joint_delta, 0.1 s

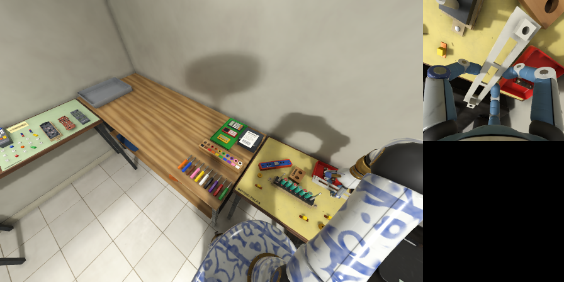R joints 1 39 -18 95 15 48 -24, 546 -117 847, 0 0 -100, 100 -1 0, 36, tips 0 -31 133, 19 15 131, -18 15 131. Torso joints 485. Base. Camera 2 196 1505, 51 38 -77, 59 -81 0

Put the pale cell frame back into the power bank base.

R451446467513495547523485t500509496i497494497m502494498 B500500500
